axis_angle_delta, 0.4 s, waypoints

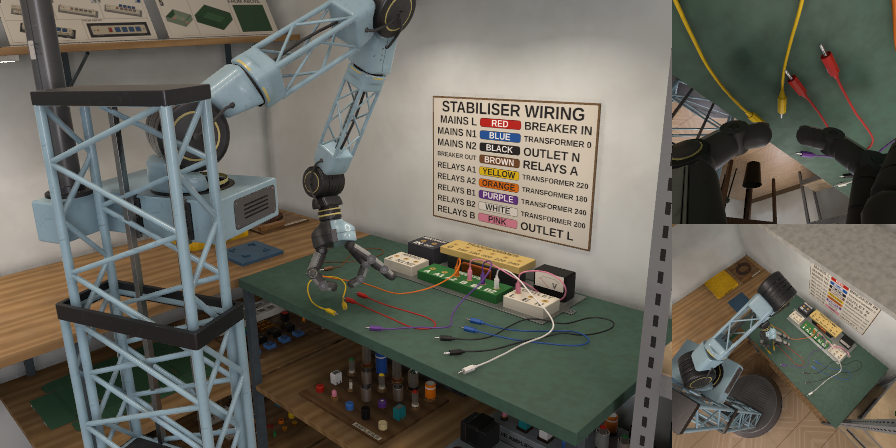R 438 -121 894, -21 -25 -94, 52 -84 11, 25, tips 0 -25 158, 30 124 157, 0 23 160, -30 124 157. Camera -857 -792 1505, 85 45 -29, 45 -89 -5

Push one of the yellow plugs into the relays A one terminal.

position: 0.3 -0.1 -1.9; rotation: -0.01 0.00 -1.00 10.8; gripper: 2.5; thumb: 0.0 0.0 0.0; index: 0.0 0.1 0.0; middle: 0.0 0.0 0.0; ring: 0.0 0.0 0.0
